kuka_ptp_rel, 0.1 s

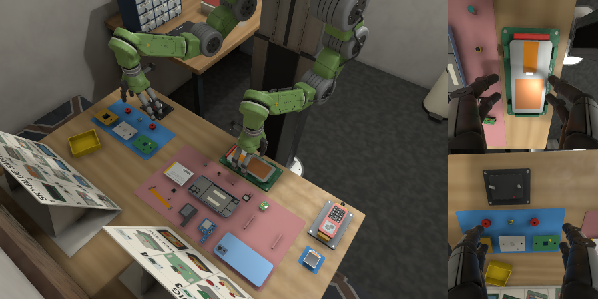R joints 14 -29 75 69 115 154 11, 425 -284 106, 0 0 -100, 0 100 0, 126, tips 18 -74 147, 18 74 147, -18 74 147, -18 -74 147. L joints -12 -35 50 100 63 -152 75, 347 141 49, 0 0 -100, -100 0 0, 82, tips 18 49 147, 18 -49 147, -18 -49 147, -18 49 147. Torso joints 696. Base. Camera 894 444 889, -50 -37 -79, -61 79 1

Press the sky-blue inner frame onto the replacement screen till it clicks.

L: PTP_REL {A1 0.35, A2 3.82, A3 0.35, A4 -4.18, A5 -0.01, A6 0.01, A7 -0.35}
L: GRIP(82.2)
